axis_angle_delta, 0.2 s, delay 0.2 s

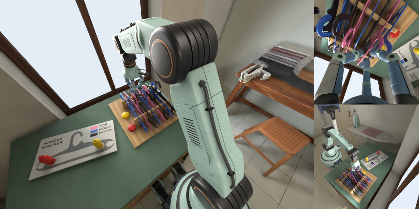R 524 -48 227, -1 -5 -100, 1 100 -5, 20, tips 0 -18 147, 15 9 146, -15 9 147. Base. Camera 40 163 668, 52 -40 -75, -61 -80 0

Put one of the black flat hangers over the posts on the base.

position: -0.2 -0.1 -2.4; rotation: 0.80 -0.59 -0.04 0.5; thumb: 0.0 -0.1 0.0; index: 0.0 0.0 0.0; middle: 0.0 0.0 0.0
base: 0.0 0.0 0.0
